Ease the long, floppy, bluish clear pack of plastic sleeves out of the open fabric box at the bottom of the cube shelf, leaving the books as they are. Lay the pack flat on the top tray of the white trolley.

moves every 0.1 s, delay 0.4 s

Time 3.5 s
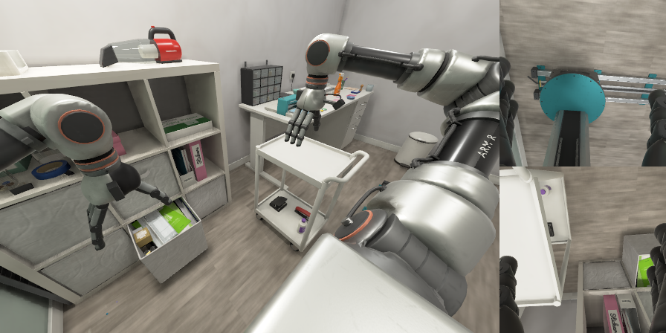C537 R548564385500600500427500431126t500425645i523574647m500574647r477574647e611521330 L431585312500600500573500569126t500576645i523426647m500426647r477426647e381552251

hold
B500499502
B500498509
B500495518
B500492527
B500490536
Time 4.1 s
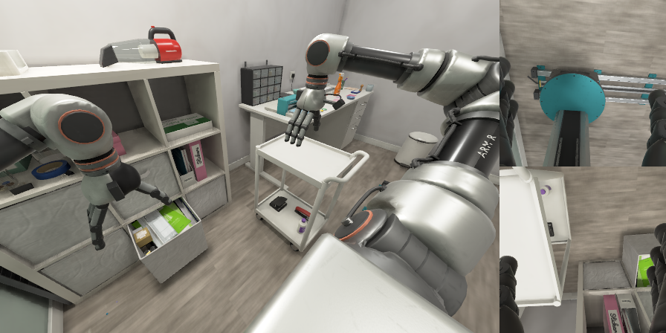C537 R548564385500600500427500431126t500425645i523574647m500574647r477574647e611521330 L431585312500600500573500568126t500576645i523426647m500426647r477426647e381552251

B499488544
B498486551
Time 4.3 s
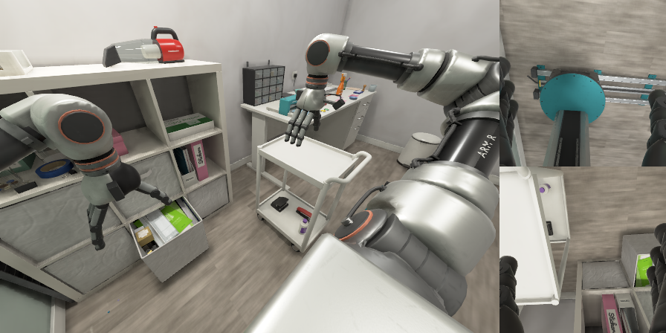C537 R548564385500600500427500431126t500425645i523574647m500574647r477574647e612521329 L431585312500600500573500568126t500576645i523426647m500426647r477426647e381552252

B498485557
B498483563
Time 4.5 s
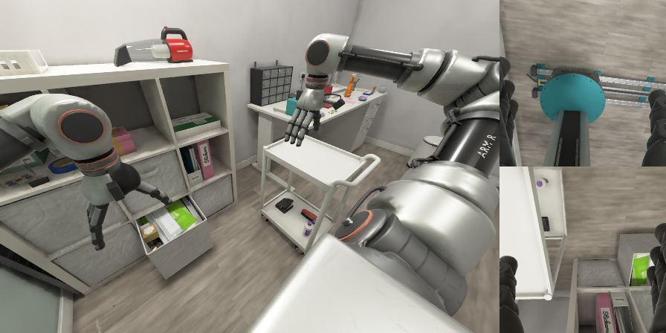C537 R548564385500600500427500431126t500425645i523574647m500574647r477574647e612521328 L431585312500600500573500569126t500576645i523426647m500426647r477426647e381552252

B497482569
B495482573
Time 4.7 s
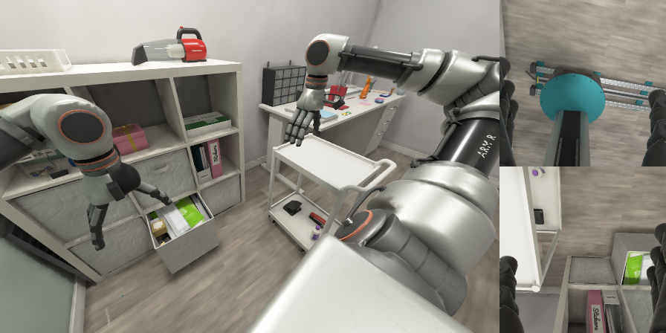C537 R548564385500600500427500431126t500425645i523574647m500574647r477574647e613521327 L431585312500600500573500569126t500576645i523426647m500426647r477426647e381552253

B494482576
B493482579
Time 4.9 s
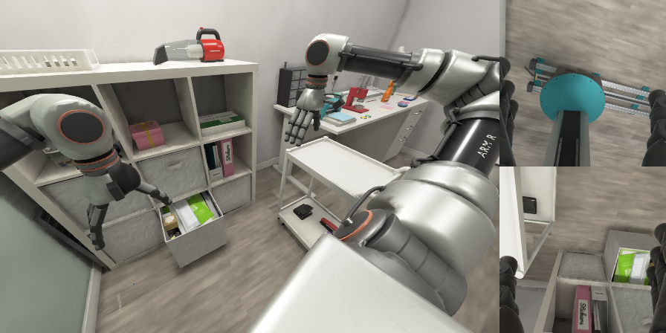C537 R548564385500600500427500431126t500425645i523574647m500574647r477574647e613521327 L431585312500600500573500569126t500576645i523426647m500426647r477426647e381552253

B492482580
B491483580
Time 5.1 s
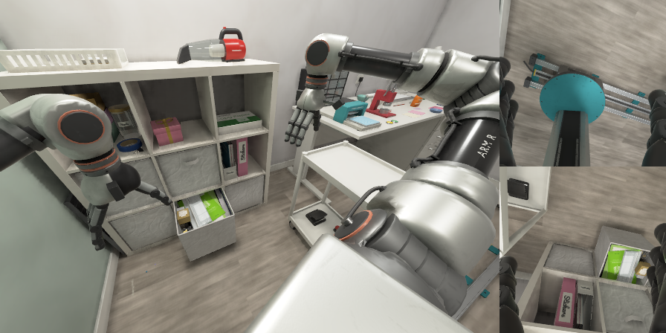C537 R548564385500600499427500431126t500425645i523574647m500574647r477574647e613521326 L431585312500600500573500569126t500576645i523426647m500426647r477426647e381552254

B490485580
B491487578
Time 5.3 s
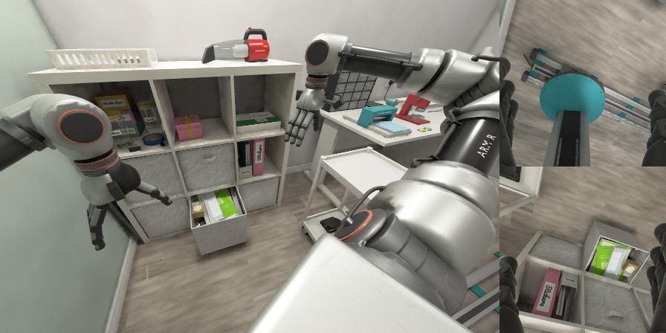C537 R548564385500600500427500431126t500425645i523574647m500574647r477574647e613521326 L431585312500600500573500569126t500576645i523426647m500426647r477426647e381552255

B491489575
B491490571
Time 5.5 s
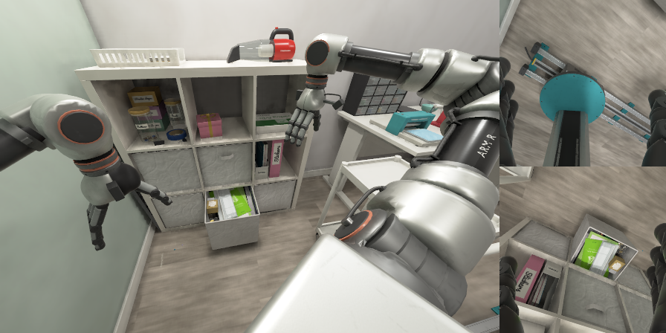C537 R548564385500600499427500431126t500425645i523574647m500574647r477574647e611521329 L431585312500600500573500569126t500576645i523426647m500426647r477426647e381552251

B491491566
B492493561
